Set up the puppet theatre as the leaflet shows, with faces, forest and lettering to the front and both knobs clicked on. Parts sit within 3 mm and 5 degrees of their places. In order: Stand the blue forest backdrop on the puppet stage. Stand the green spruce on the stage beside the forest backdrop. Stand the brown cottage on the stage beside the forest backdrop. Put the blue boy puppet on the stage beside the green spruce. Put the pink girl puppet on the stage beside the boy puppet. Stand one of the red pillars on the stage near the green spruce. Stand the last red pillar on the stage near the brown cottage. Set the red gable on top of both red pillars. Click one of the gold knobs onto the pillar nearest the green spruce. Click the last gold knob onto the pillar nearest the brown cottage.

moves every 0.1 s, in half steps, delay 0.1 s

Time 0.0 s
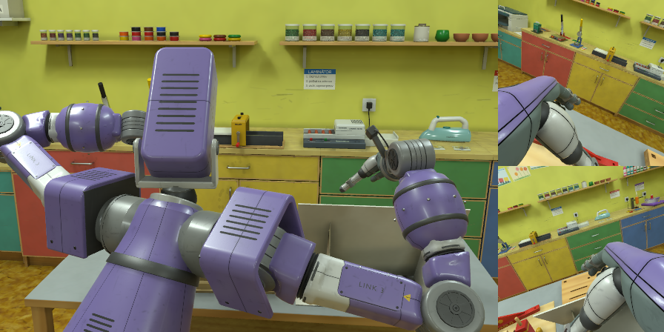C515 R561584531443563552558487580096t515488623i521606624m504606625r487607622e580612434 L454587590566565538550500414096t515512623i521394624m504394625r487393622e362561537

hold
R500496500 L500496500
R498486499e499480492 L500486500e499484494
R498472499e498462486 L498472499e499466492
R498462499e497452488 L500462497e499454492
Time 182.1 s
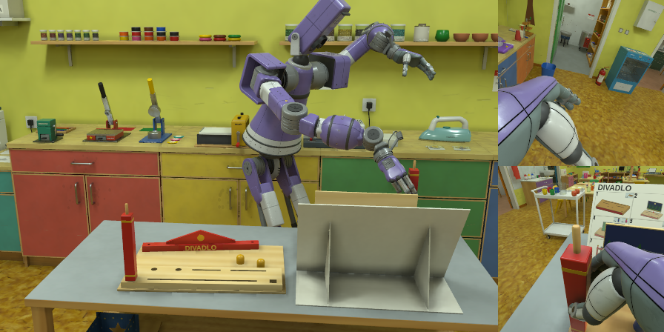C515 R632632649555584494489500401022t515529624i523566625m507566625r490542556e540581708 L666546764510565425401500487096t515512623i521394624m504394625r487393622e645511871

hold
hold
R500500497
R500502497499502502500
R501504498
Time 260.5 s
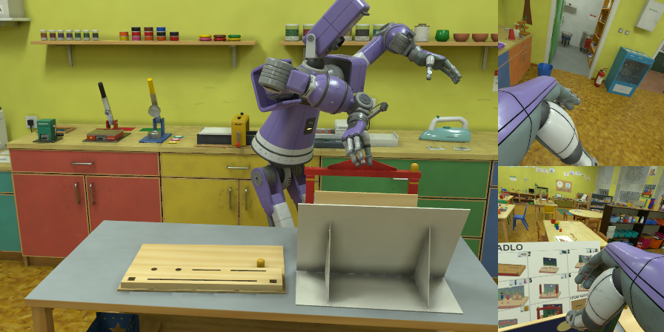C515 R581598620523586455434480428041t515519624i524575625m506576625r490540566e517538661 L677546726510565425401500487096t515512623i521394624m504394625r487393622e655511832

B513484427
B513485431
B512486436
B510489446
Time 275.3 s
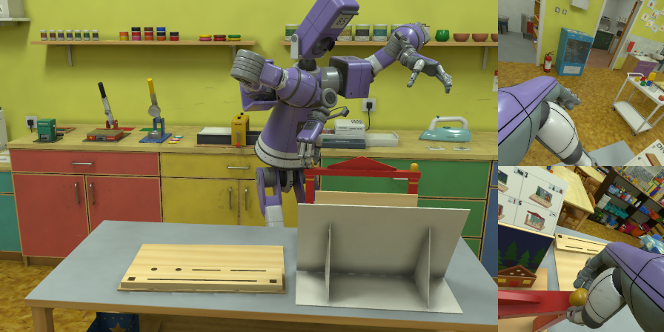C515 R550609657501600499440500420032t516522624i523568625m507570625r490542560e499532661 L645546669482565426403500524096t515512623i521394624m504394625r487393622e664512777

Rr500499505
Ri500501500
R500498500
R500492500
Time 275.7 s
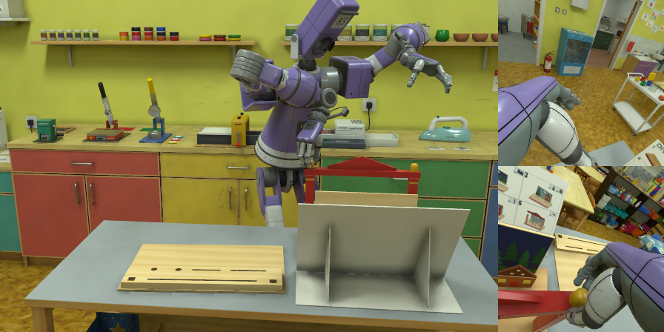C515 R550609657501600499440500420034t515522624i524571625m507572625r490540566e499532661 L645546669482565426403500524096t515512623i521394624m504394625r487393622e664512777

R500484500
R499474502e495476507
R499470502
R499474502
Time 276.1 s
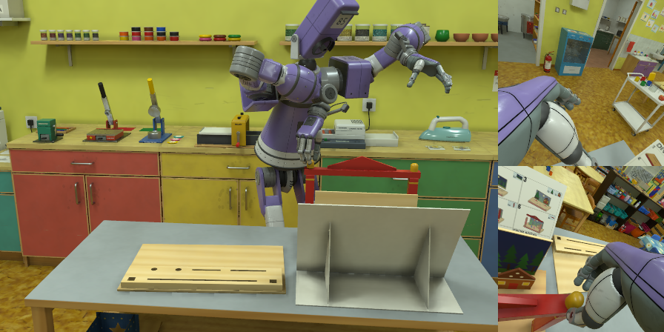C515 R550604658502600499440500420034t515522624i524571625m507572625r490540566e498529662 L645546669482565426403500524096t515512623i521394624m504394625r487393622e664512777

R499482502
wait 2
Rt500501500i500499500m500499500
Rt500505500i500495500m500496500
hold
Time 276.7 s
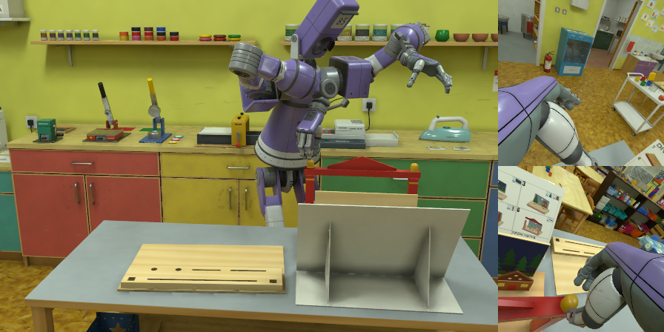C515 R550601658501600499440500420034t515522624i524571625m507572625r490540566e497527663 L645546669482565427403500524096t515512623i521394624m504394625r487393622e664512777

Rt499505500i500495500m500496500
Rt499504500i500495500m500496500
Rt500504500i500495500m500496500
Rt500504500i500495500m500496500
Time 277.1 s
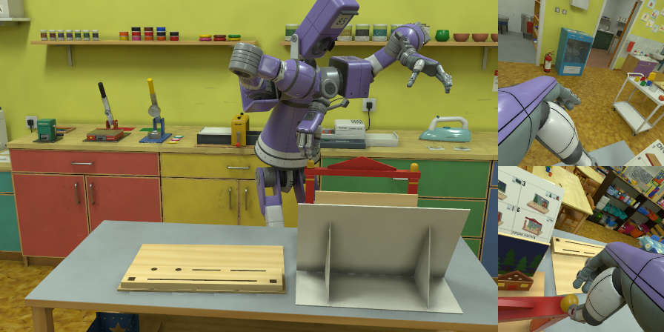C515 R550601658501600499440500420023t515528624i524565625m507567625r490540566e497527663 L645546669482565426403500524096t515512623i521394624m504394625r487393622e664512777

Rt500504500i500495500m500495500
Rt500504500i500495500m500495500
Rt500504500i500495500m500495500
Rt500504500i500495500m500495500
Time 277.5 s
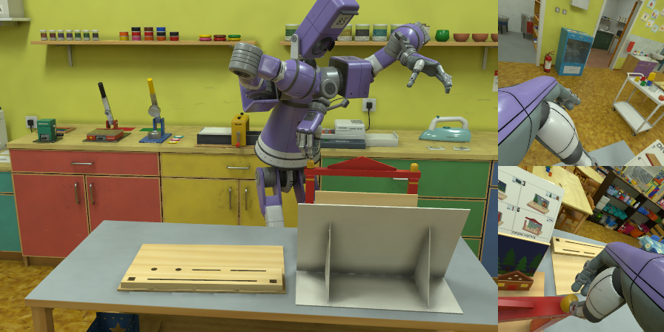C515 R550601658501600499440500420012t515532624i524559625m507561625r490540566e497527663 L645546669482565426403500524096t515512623i521394624m504394625r487393622e664512777

Rt500504500i500495500m500495500
Rt500504500i500494500m500495500
Rt500505500m500495500
Rt500505500m500495500
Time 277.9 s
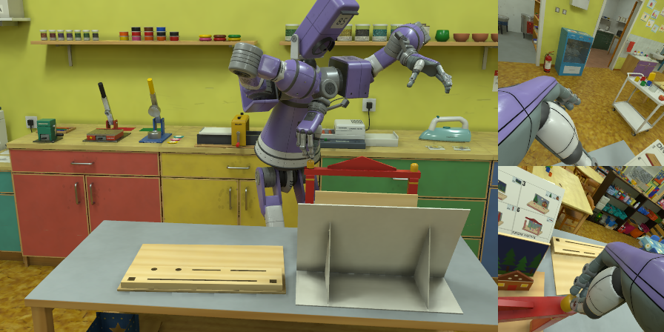C515 R550601658501600499440500420002t515537624i524553626m507555625r490540566e497527663 L645546669482565426403500524096t515512623i521394624m504394625r487393622e664512777

R500502500t500505500
R500508500t500503499i499498499m500498499
R500514500t500507497i499496498m499497498r500500498
R500518500t500504498i499498499m499498499r500500497
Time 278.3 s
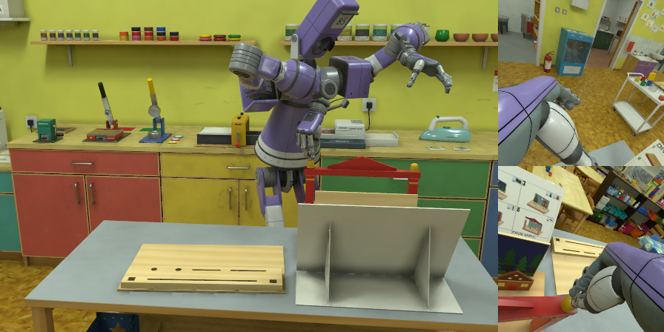C515 R550602658501600499440500420000t515541625i524551626m507551626r490540566e497527663 L645546669482565426403500524096t515512623i521394624m504394625r487393622e664512777

R500522500
R500526500t501507498i499497499m500498500r500500497
R499532502i499494498r500501498
R499536502r500501498
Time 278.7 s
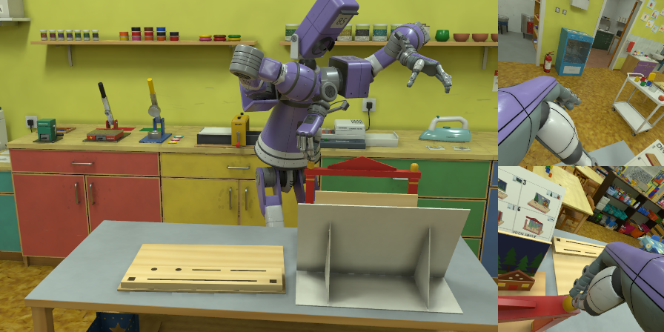C515 R550603658502600498440499420000t515541624i523550625m506549623r490540563e498528663 L645546670482565426403500524096t515512623i521394624m504394625r487393622e664511777

R499532502
R501502496500500500500
L501500496
Ri499498499
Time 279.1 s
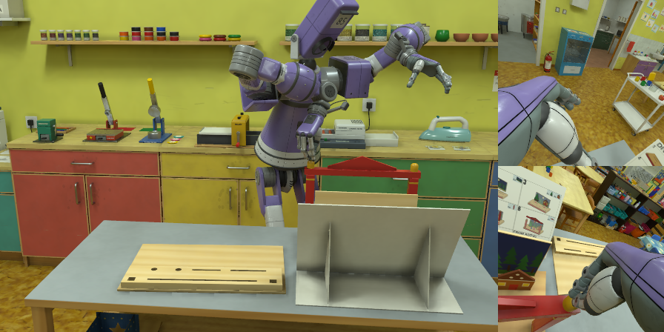C515 R550603658502600498440500420000t515541624i524548625m506549624r490541561e497528663 L645547669482565427403500524096t515512623i521394624m504394625r487393622e664512776

Rt501509497m500498500r500500499
Rt501510497i498497499
Rt501511496i498496498m500497499r500501498
R500502500t501512496r500501498
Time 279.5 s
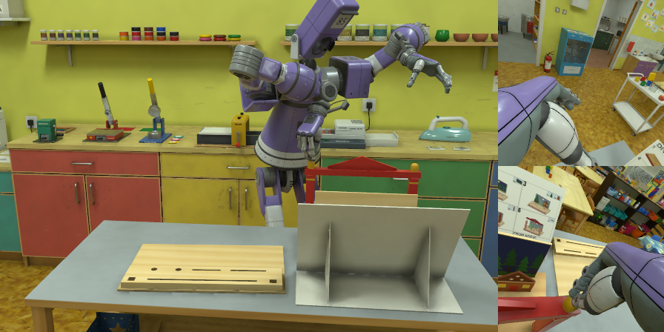C515 R550603657502600497440499420000t515542624i524549625m506549624r490541560e497528663 L645546669482565426403500524096t515512623i521394624m504394625r487393622e664512777

R498498503t501513495i498495497m500496498r500501498
R498494503t502514495i498494498r500501498
R498492503
R499494502t501507497i500498499m499500499r500499500
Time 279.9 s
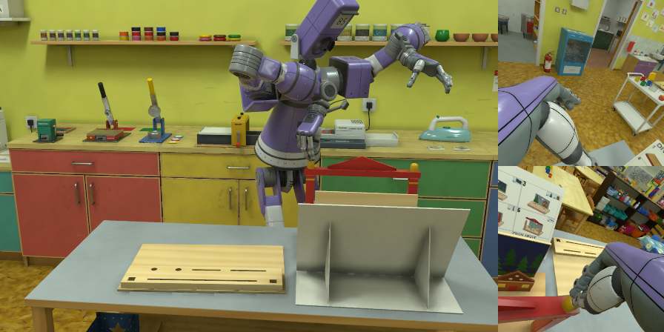C515 R550603658502600498440499420000t515543624i523550625m507549624r490543558e497528663 L645546669482565427403500524096t515512623i521394624m504394625r487393622e664512777

Rt500493500i501510501m500511501r500498504
Rt500481500i501518500m501518500r500497507
R500500500t500479501i501518501m500518501r500499508
Ri500515500m500514501
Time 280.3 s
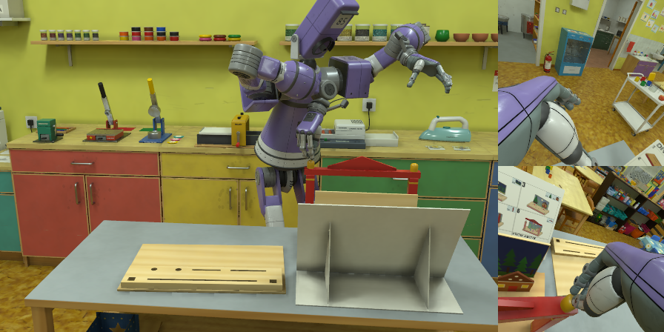C515 R550602658502600498440499420005t515538624i524557626m507558625r490541561e497527663 L645546669482565426403500524096t515512623i521394624m504394625r487393622e664512777

Rr500500503
Ri499504499
hold
hold
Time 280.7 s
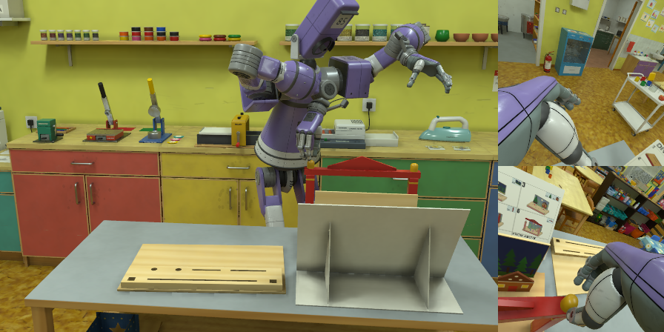C515 R550602658502600498440499420035t515522624i524572625m507572626r490540566e497527663 L645546669482565426403500524096t515512623i521394624m504394625r487393622e664512777

hold
R500504500
R500508500
R500514500
R500518500
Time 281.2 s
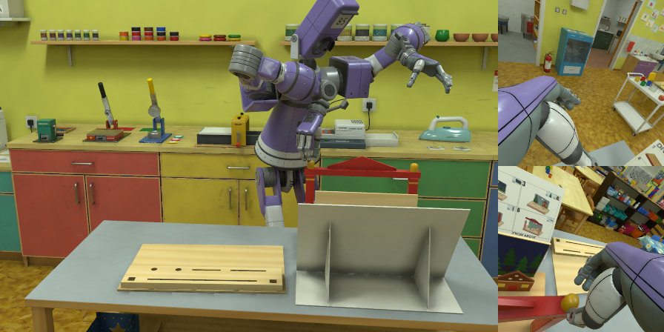C515 R550603658502600498440499420036t515522624i524573625m507572626r490540566e497528663 L645546669482565426403500524096t515512623i521394624m504394625r487393622e664512777

R500520500
R500522500
R500518500
R500512500
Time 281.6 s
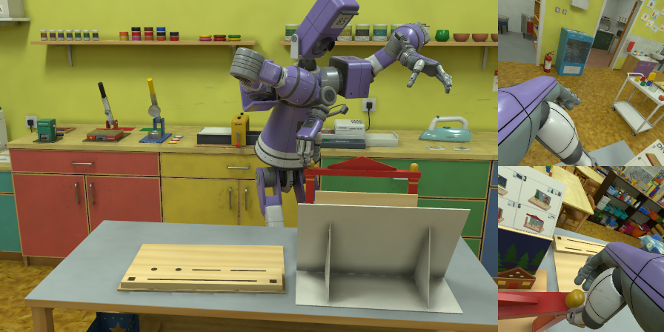C515 R550607658502600498440499420036t515522624i524573625m507572626r490540566e498531662 L645546669482565426403500524096t515512623i521394624m504394625r487393622e664512777

R500506500
hold
hold
Rt500505500i500496500m500494499
Rt500506500
